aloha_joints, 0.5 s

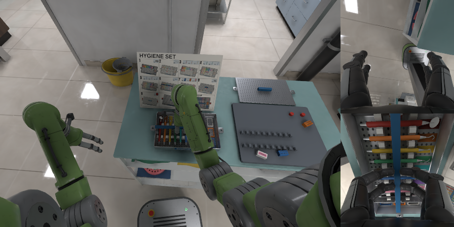R joints -15 7 12 96 115 154 138, 471 -94 917, 0 0 -100, 99 -13 0, 9, tips 18 -12 130, 18 12 130, -18 13 130, -18 -12 130. L joints 25 -36 76 75 64 -152 129, 382 335 987, 0 0 -100, 0 -100 0, 126, tips 18 74 147, 18 -74 147, -18 -74 147, -18 74 147. Torso joints 802. Base. Head -6 57. Camera 103 -5 1635, 54 -5 -84, -10 -100 0
[0.428, -0.625, 1.320, 1.304, 1.113, -2.659, 2.255, 1.00, 0.018, 0.074, 0.147, 0.018, -0.074, 0.147, -0.018, -0.074, 0.147, -0.018, 0.074, 0.147, -0.260, 0.129, 0.205, 1.670, 2.006, 2.680, 2.402, 0.07, 0.018, -0.012, 0.130, 0.018, 0.012, 0.130, -0.018, 0.013, 0.130, -0.018, -0.012, 0.130, 0.802, 0.000, 0.000, 0.000, -0.099, 1.000]

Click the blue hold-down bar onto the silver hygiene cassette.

[0.428, -0.625, 1.321, 1.303, 1.113, -2.659, 2.255, 1.00, 0.018, 0.074, 0.147, 0.018, -0.074, 0.147, -0.018, -0.074, 0.147, -0.018, 0.074, 0.147, -0.257, 0.134, 0.177, 1.677, 2.052, 2.632, 2.441, 0.00, 0.018, -0.001, 0.124, 0.018, -0.007, 0.118, -0.018, -0.005, 0.118, -0.018, 0.007, 0.117, 0.802, 0.000, 0.000, 0.000, -0.098, 1.000]
